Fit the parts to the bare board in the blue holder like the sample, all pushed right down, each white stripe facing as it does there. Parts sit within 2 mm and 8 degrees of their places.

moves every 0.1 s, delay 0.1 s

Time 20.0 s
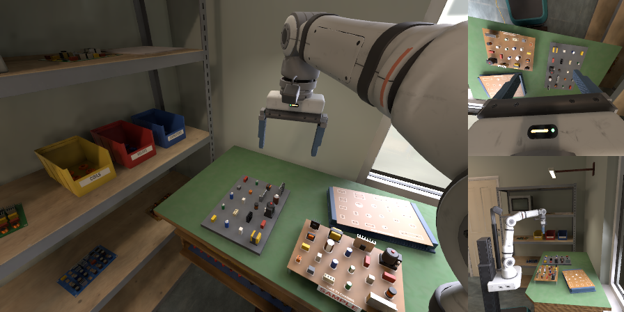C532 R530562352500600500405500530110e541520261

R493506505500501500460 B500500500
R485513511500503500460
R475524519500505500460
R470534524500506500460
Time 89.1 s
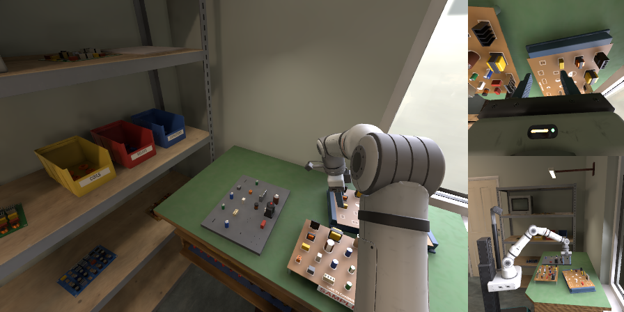C532 R593637386534593484543500590058e555544312

R434498504500503500500
R433499504500503500500
R433500504500503501500
R434502504500503501500
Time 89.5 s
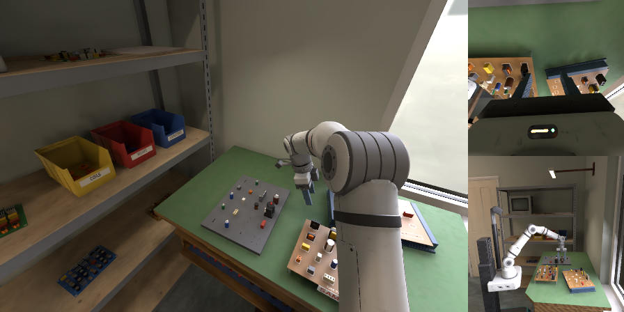C532 R565637388534592482547500589058e543544313

R436503504500503501500
R443506503500502500500
R453510502
R470513502500501501500
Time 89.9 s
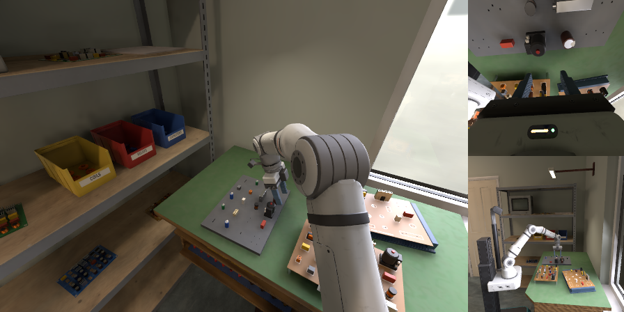C532 R541639390534592482549499587058e532547316

R485514501500501501500
R496510501
hold
hold
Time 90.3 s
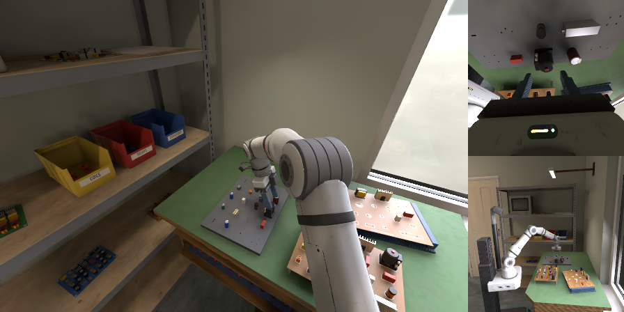C532 R537643390533593481550500587058e531549318

hold
R499508499
R499516498
R499522498499500500500
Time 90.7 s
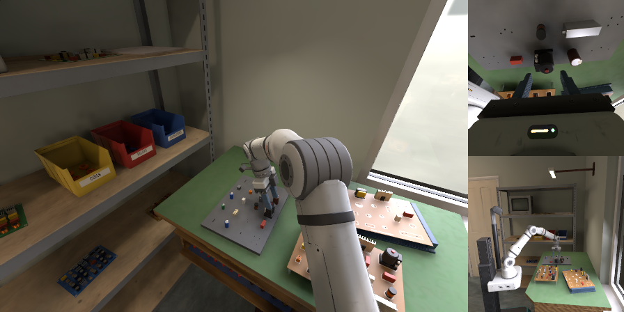C532 R537647390533593481550500587058e530550318

R500521499
R500516500
R500510500
R500505500
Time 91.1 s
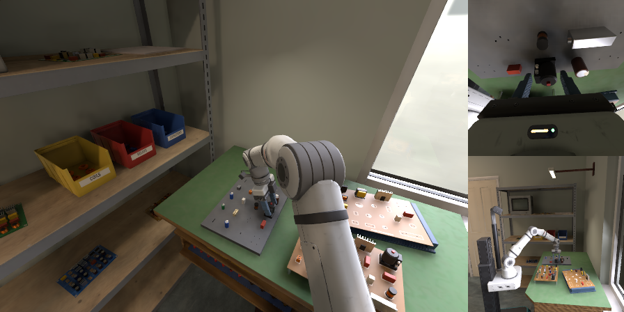C532 R537653390533592480550501587058e530553321

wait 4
R500499500500500500460
R500499500500500500460
R500500500500500500460
hold
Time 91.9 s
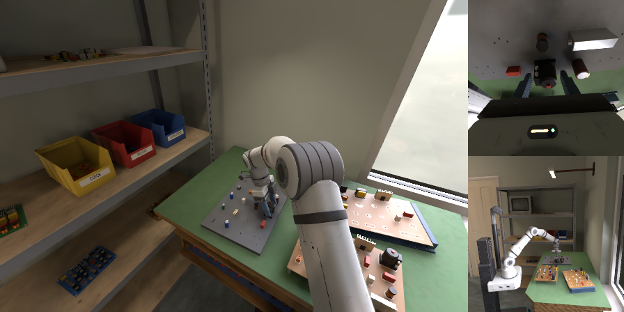C532 R537654390533592481550501587058e530553321

hold
R500499500500500500460
R500499500500500500460
R500499500500500500490
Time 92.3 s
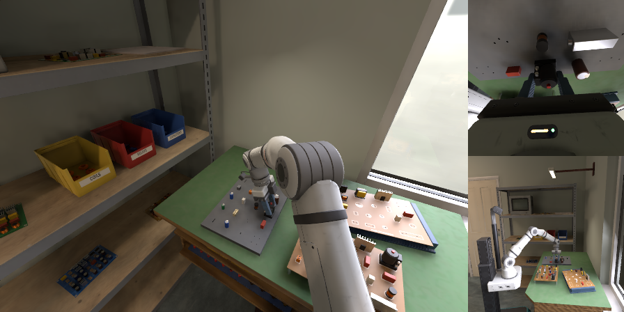C532 R537654390533592480550501587042e530553321

R500498500500500500490
R500489500500500500490
R504477500500499500500
R519468501501495500500
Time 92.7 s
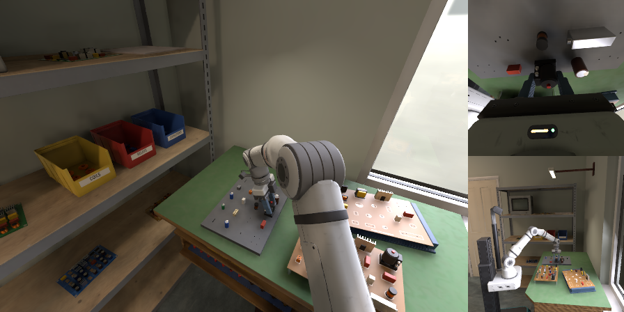C532 R538650390533592481549501587042e531551319

R537466501500490500500
R552471502500485500500
R561477503500481500500
R565483503500478500500
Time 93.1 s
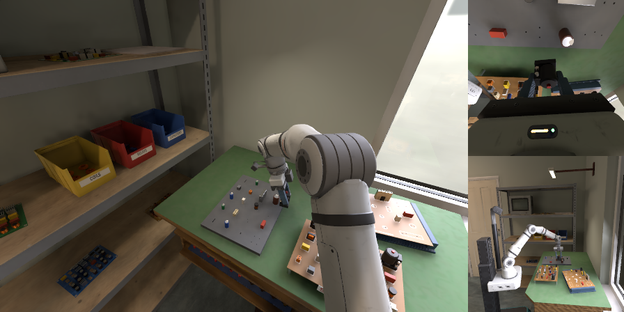C532 R554639390535593487535501594042e537546315

R566486504500477499500
R566487504500475499500
R566488504500474500500
R566489504500473500500
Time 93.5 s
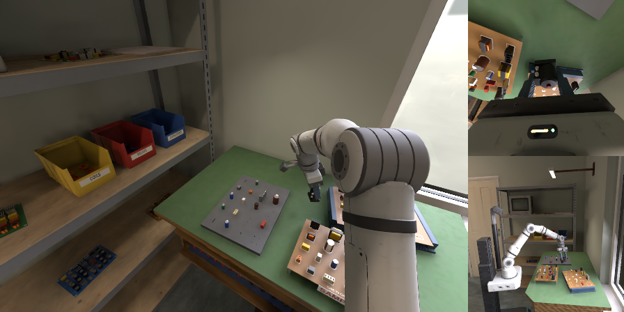C532 R585633392537593501496501600042e551540307

R566490504500472499500
R565490504500471499500
R565490504500471500500
R565491504500471500500
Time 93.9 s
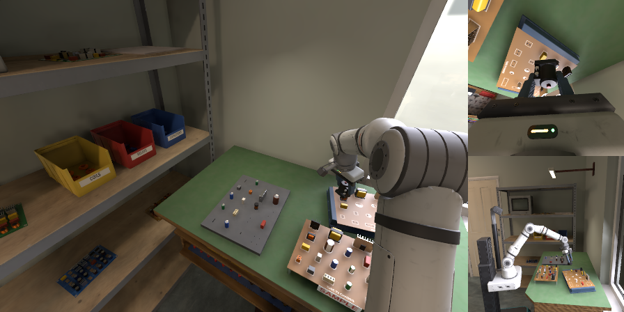C532 R613629393533593516456501590042e563539303

R565492504500472500500
R565494504500473500500
R565496504500473499500
R565500503500474499500
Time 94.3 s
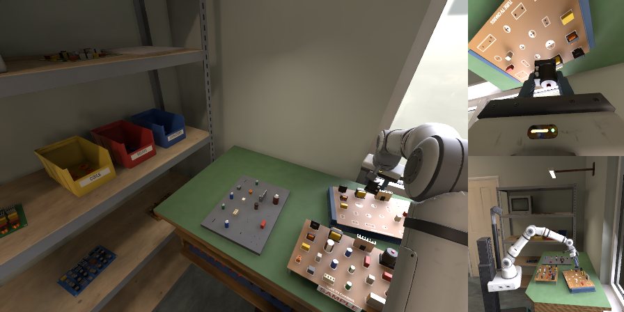C532 R640627394524593527425500566042e578544303

R565503503500476500500
R564510503500479500500
R559518502501481499500
R542529501501487499500
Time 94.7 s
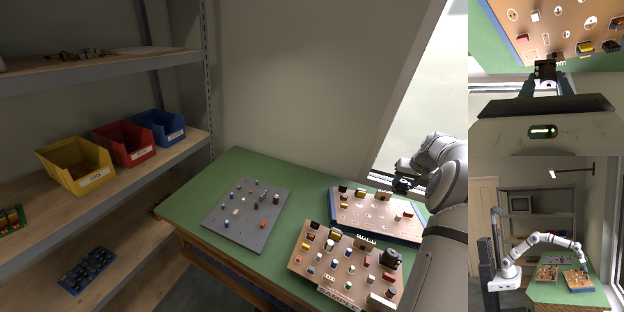C532 R664630395515593533409500542042e592556307

R525535500500493499500
R510532501500497499500
R503523501
R499511499
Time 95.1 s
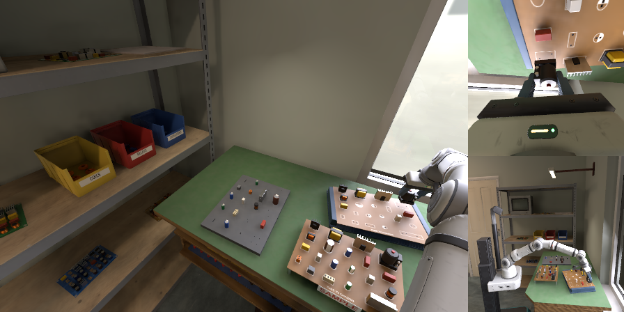C532 R674643395512593535405500533042e602569310

hold
hold
hold
R499502500
R499505500
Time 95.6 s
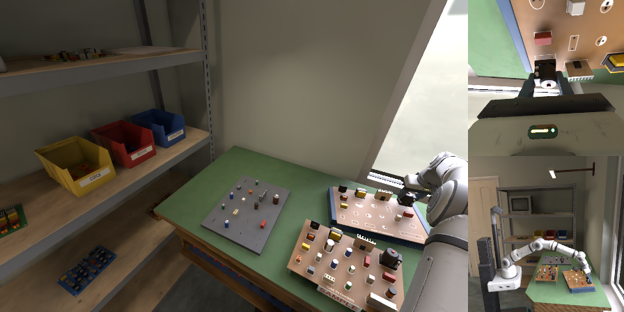C532 R673645395512593535405500533042e602569310

R500507501501500500500
R500506500
R500505499
R500505500
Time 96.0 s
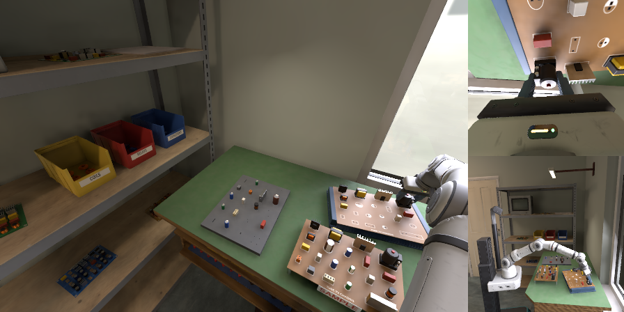C532 R673648395512593535406500533042e603570310

R500503500
hold
hold
R500508501
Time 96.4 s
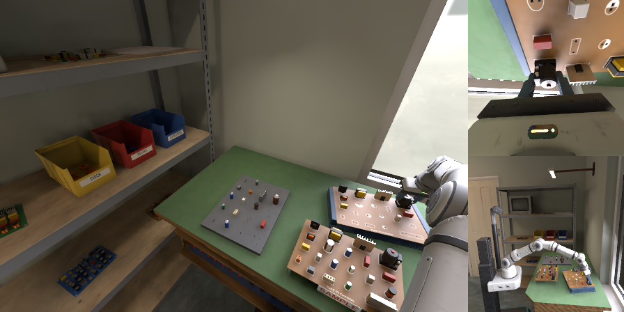C532 R673649395513593536405500533042e603570310

R500513502
R501518503
R501522503499500501500
R501523503
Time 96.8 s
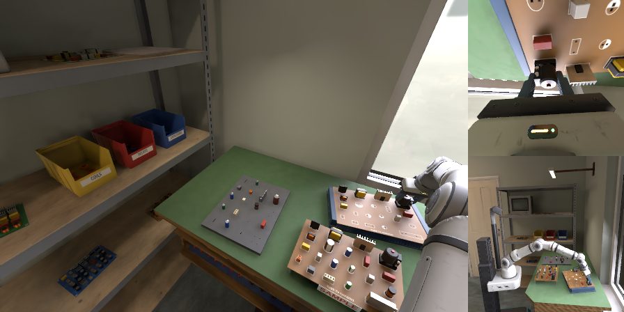C532 R674649396513592536406500533042e604571312

R501521503
R500512502
R500503500
R499500499
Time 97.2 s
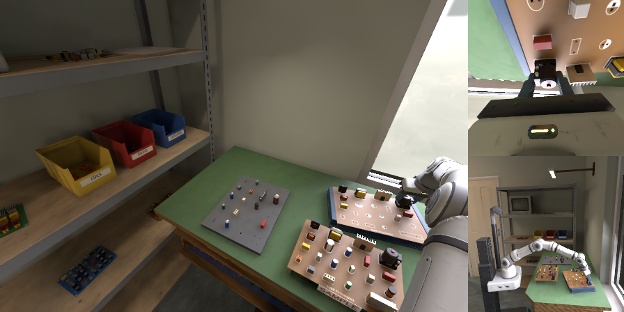C532 R674649396513592536405500533042e603570311

R499498499
hold
hold
R499498499499500501512
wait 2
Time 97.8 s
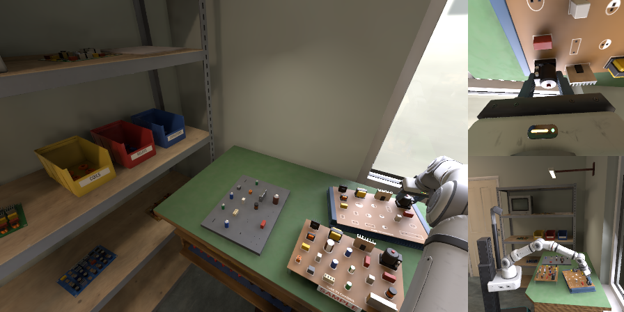C532 R673649395513592536406500533042e603570310

hold
hold
hold
R500494500
